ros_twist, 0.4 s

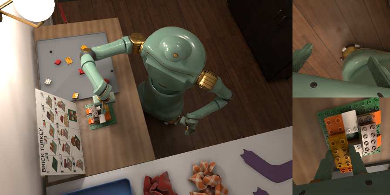R 579 -193 905, 0 0 -100, 72 -69 0, 30. L 284 292 495, 1 0 -100, -1 -100 0, 110. Base. Camera 962 141 2122, -41 -12 -90, -48 87 11

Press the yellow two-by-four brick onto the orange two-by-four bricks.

right_twist: {linear: {x: 0.000, y: 0.000, z: 0.030}, angular: {x: -0.01, y: 0.01, z: 0.00}}
right_gripper: {position: 0.045}
left_twist: {linear: {x: 0.000, y: 0.000, z: 0.000}, angular: {x: 0.00, y: 0.00, z: 0.00}}
left_gripper: {position: 0.110}
cmd_vel: {linear: {x: 0.000, y: 0.000}, angular: {z: 0.000}}
